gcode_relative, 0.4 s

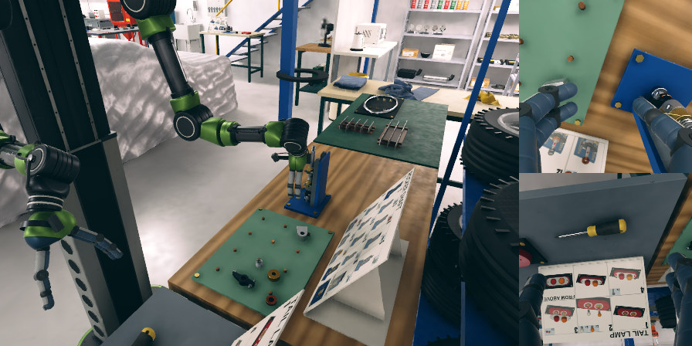R 336 -290 1079, 57 0 -82, 0 100 0, 126, tips 0 -75 146, 12 74 147, -12 74 147. L 526 341 1006, 3 1 -100, -26 97 0, 59, tips 0 39 145, 12 -38 147, -12 -38 147. Base. Camera 875 -511 1581, -44 75 -49, 86 51 1

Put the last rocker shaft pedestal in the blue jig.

T2 G91 G1 X41.5 Y-56.6 Z-38.6 A-0.6 B1.2 C6.8 S58.8
